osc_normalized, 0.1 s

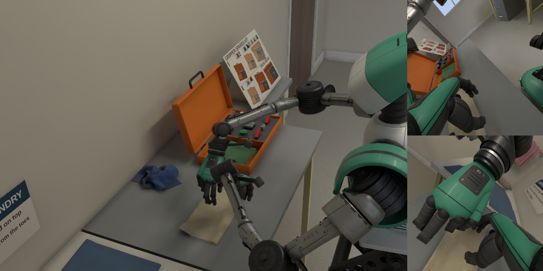R 541 17 876, 0 -1 -100, -1 100 -1, 52, tips 14 14 124, 24 80 125, 6 80 125, -10 40 66, -21 39 59. L 443 21 873, 0 0 -100, 1 100 0, 52, tips 15 -14 124, 24 -80 125, 6 -80 125, -10 -41 66, -22 -39 59. Base. Camera 6 1112 1838, 39 -76 -51, -90 -42 -6

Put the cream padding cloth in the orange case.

[0.000, 0.000, 0.000, 0.000, 0.000, 0.000, -0.08, 0.000, 0.000, 0.000, 0.000, 0.000, 0.000, 0.000, 0.000, 0.000, 0.000, 0.000, 0.000, 0.000, 0.000, 0.000, 0.000, 0.000, 0.000, 0.000, 0.000, 0.000, -0.09, 0.000, 0.000, 0.000, 0.000, 0.000, 0.000, 0.000, 0.000, 0.000, 0.000, 0.000, 0.000, 0.000, 0.000, 0.000, 0.077, 0.009, 0.002]
